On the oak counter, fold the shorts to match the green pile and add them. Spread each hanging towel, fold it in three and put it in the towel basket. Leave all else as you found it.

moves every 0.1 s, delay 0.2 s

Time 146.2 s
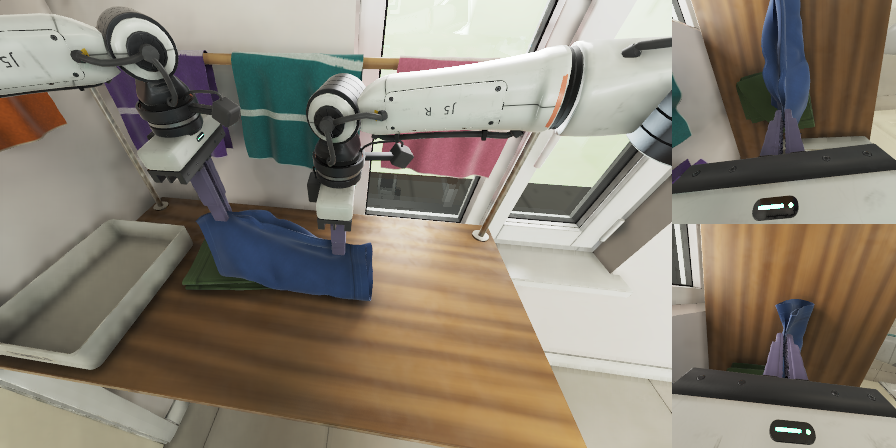C542 R502591332501599510489510401005e570512297 L448576340501599511489511401005e394511279 E500542

R495484495500499500500 L495480491
R495484495 L495480491500499500500
R496485495500499500500 L495481492
R495485496 L495481493499499500500
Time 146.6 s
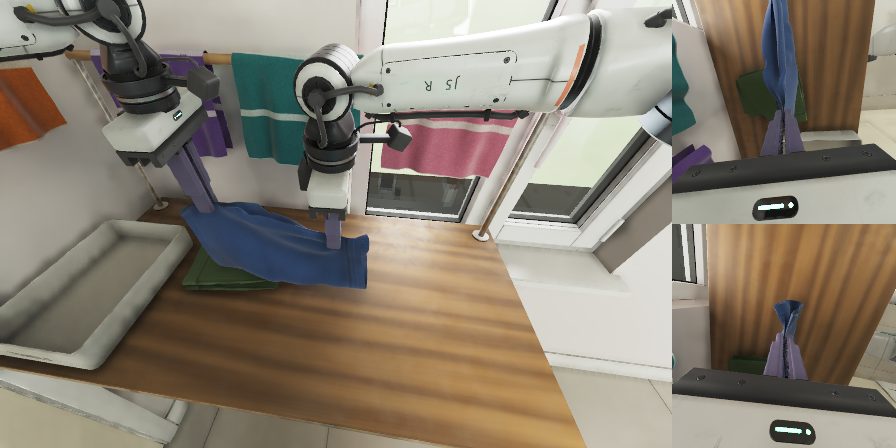C542 R500584330501599510491510401005e568509295 L445567336501599511491511401005e392508275 E500542

R496485497500499500500 L496482493
R497487497 L496484494500499500500
R497489497500499500500 L497486495
R497491498 L497489496500499500500
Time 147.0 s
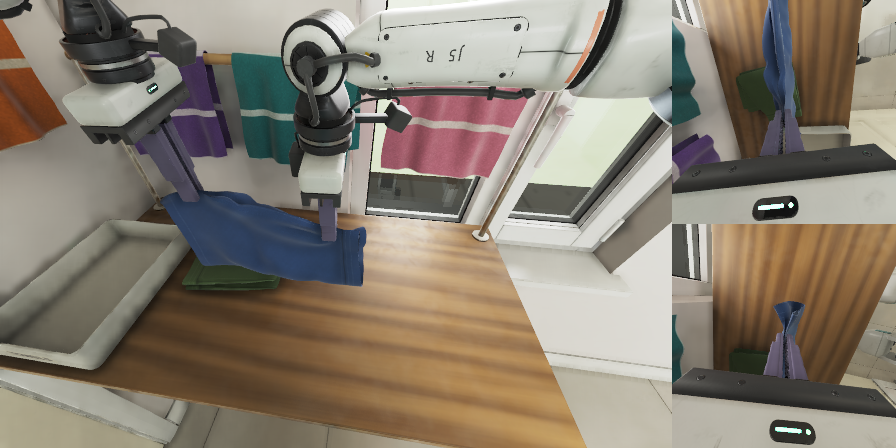C542 R498577328501599510492510401005e567506294 L443559333501599511492511401005e390506273 E500542

R498493499 L498492497
R499496499 L499495498
hold
R500500500 L500499500
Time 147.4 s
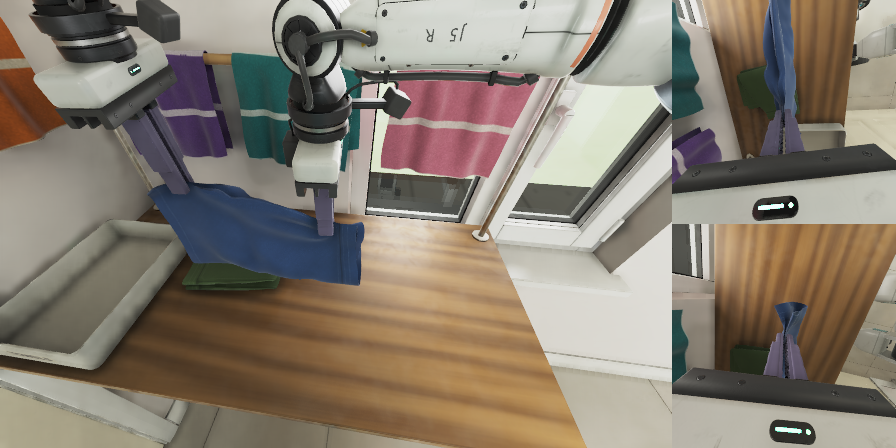C542 R497574327501599510493510401005e567505294 L443556331501599511493511401005e390505272 E500542

hold
hold
R500500500
hold
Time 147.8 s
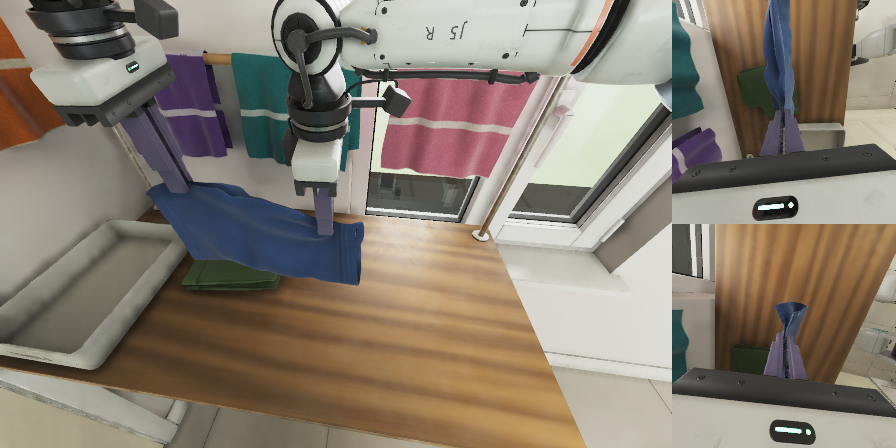C542 R497574327501599510493510401005e567505294 L443555331501599511493511401005e390505272 E500542

hold
hold
hold
hold
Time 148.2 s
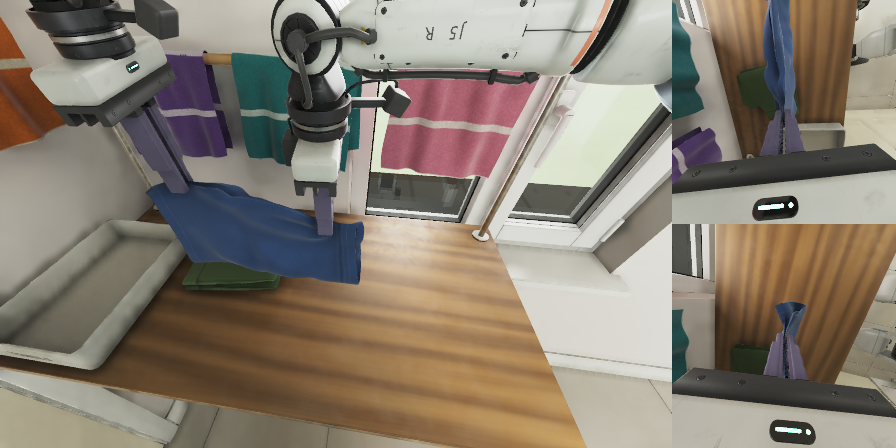C542 R497574327501599510493510401005e566505294 L443555331501599511493511401005e390505272 E500542

hold
hold
hold
R500501498 L499500498499500500500
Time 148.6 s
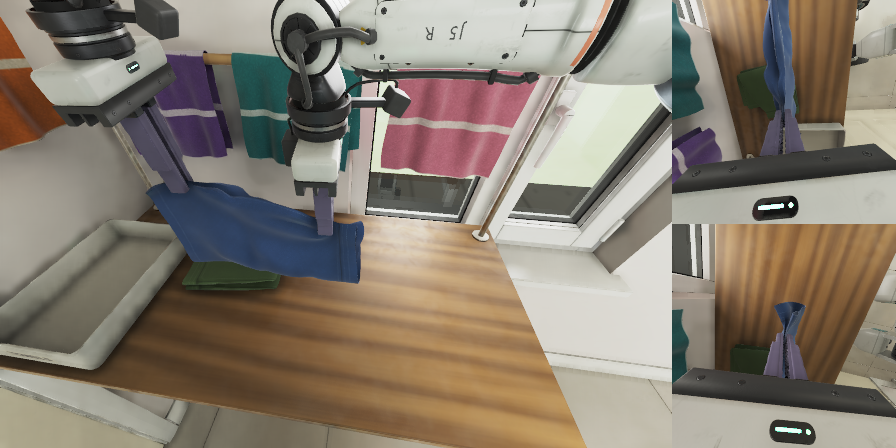C542 R497574327501599510493510401005e566505294 L443555331501599511493511401005e390505272 E500542

R500502496 L499501496
R499503493498500500500 L499503494498500500500e499498497
R499505491497499500500e499499499 L499505491498500500500
R499507490497499500500 L498506489497500501500
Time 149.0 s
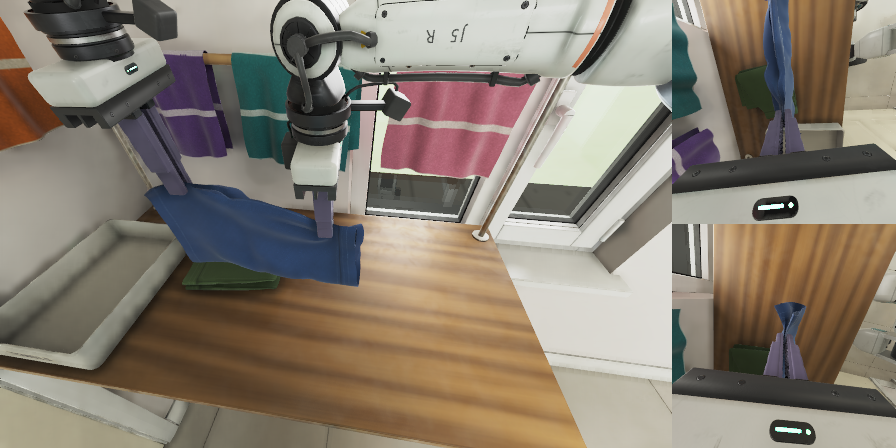C542 R497575326501600509493509401005e567505294 L442556330501600509493509401005e390505271 E500542

R498507489497500500500 L498506488496500501500
R498508488496500500500 L499507489496500500500
R499508489496500500500 L498508490497500500500
R499507492497500500500 L498508492497500501500
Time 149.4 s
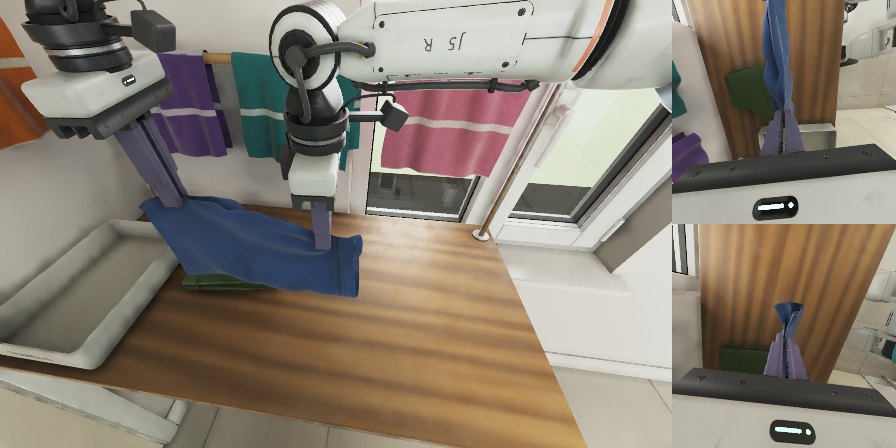C542 R496579320501600503494503400005e566506294 L442559324501600503493503400005e388505270 E500542

R499507495498500501500 L499507494497500501500
R500508498497500501500 L500507498497500500500
R501507501 L500507502497499500500
R501506504498500500500 L501508506
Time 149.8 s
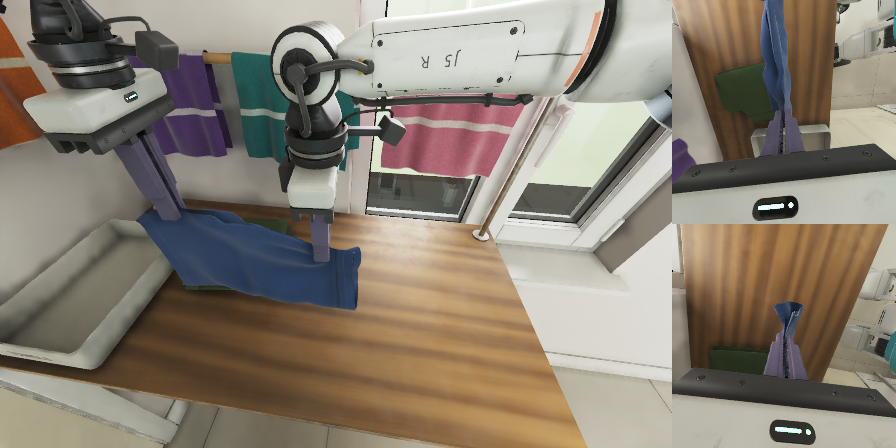C542 R496582319500600499493499400005e567508295 L441563322500600499493499400005e388507271 E500542

R501506505498500500500 L501508508498500501500
R501507506498499500500 L501508510497500501500
R501507508498499500500 L501508512498499500500
R501507509498499500500 L501508512499499500500
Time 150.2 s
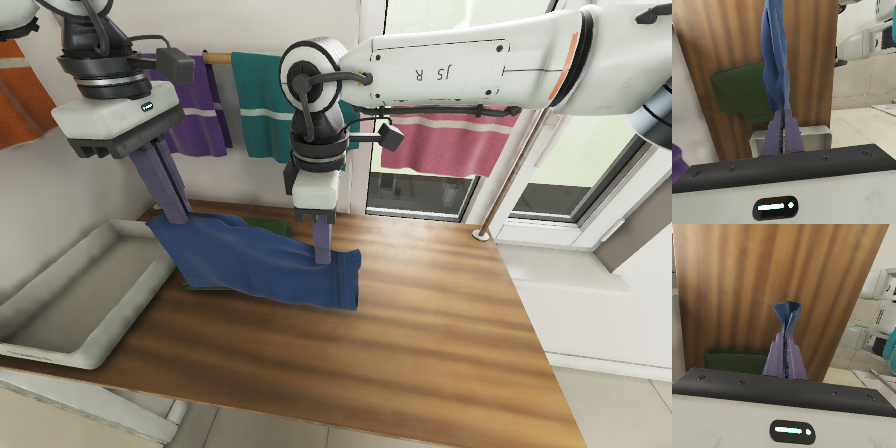C542 R496585321499600496494496400005e566511296 L442566326499600495494495400005e391508274 E500542

R501507509 L501508513499500500500
R502507509499500500500 L501508513499500500500
R502508509 L501509513
R502508509 L501510513
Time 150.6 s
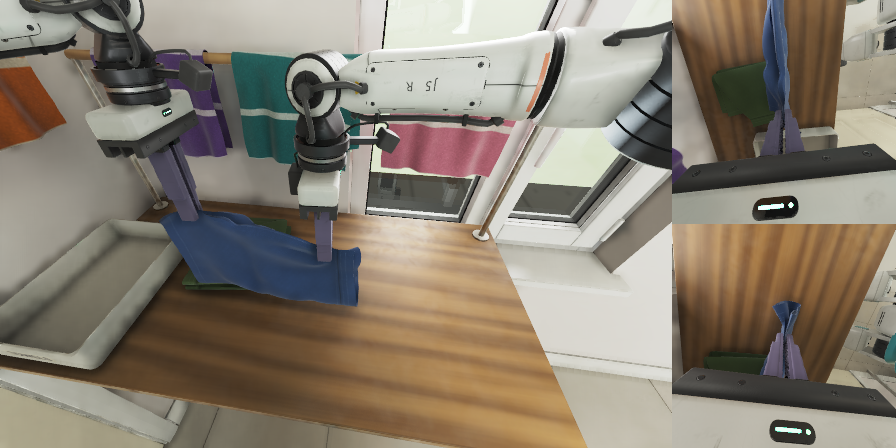C542 R496587325499600493495493400005e565514298 L442570331499600493494493400005e394509279 E500542

R502508510500499500500 L501511513500499500500
R502510512 L502512514
R502511513 L502514516e510502509
R502511513 L501515517
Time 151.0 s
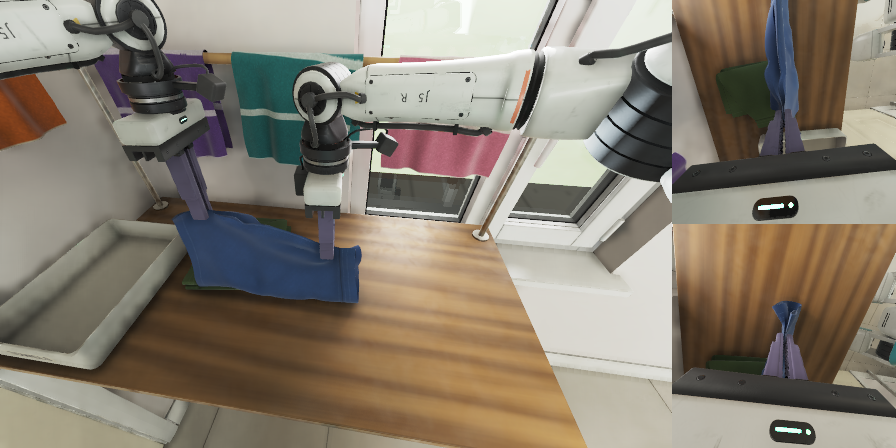C542 R497592329499600493495493400005e564517299 L443575337500600493496493400005e398512282 E500542

R502511512501499500500 L501515516501499500500
R502510513 L501514515
R502509512 L502513515
R502509510 L501511514
